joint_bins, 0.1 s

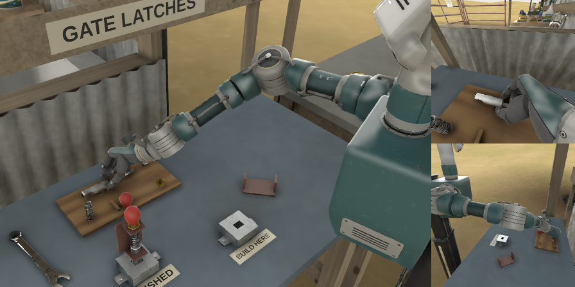R joints 84 14 -118 71 34 -30 131, 699 89 25, 16 57 -80, 96 -27 0, 7, tips 15 30 124, 16 60 126, 6 44 68, -10 40 60, -21 40 54. Torso joints 723. Base. Camera 14 666 837, 41 -68 -61, -84 -55 5

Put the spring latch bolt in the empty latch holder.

133 130 128 133 132 127 124 0 128 128 128 128 128 128 128 128 127 128 128 127 128 128 128 128 128 128 128
